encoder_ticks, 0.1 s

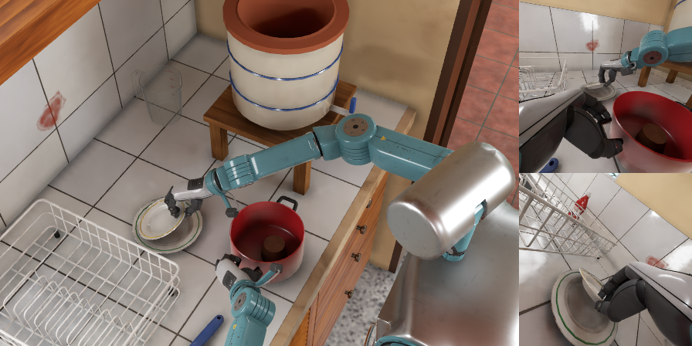R joints 88 15 -97 58 54 -30 42, 708 -47 943, 26 12 -96, 87 39 29, 0, tips 16 40 123, 21 54 124, 4 56 123. L joints 71 45 -83 121 31 -45 106, 476 27 971, 0 -70 -72, -100 1 0, 45, tips 15 -17 125, 21 -76 125, 4 -79 126. Torso joints 314. Camera 47 723 2270, 32 -56 -76, -88 -48 -1
3049,2221,941,2713,2661,1710,2528,0,16,40,123,21,54,124,4,56,123,2852,2565,1107,3425,2403,1535,3249,45,15,-17,125,21,-76,125,4,-79,126,314

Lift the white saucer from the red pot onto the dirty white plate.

3031,2225,942,2716,2637,1716,2542,0,17,55,116,20,40,117,5,50,121,2852,2563,1106,3423,2405,1536,3247,31,14,-32,122,20,-68,124,4,-73,124,314
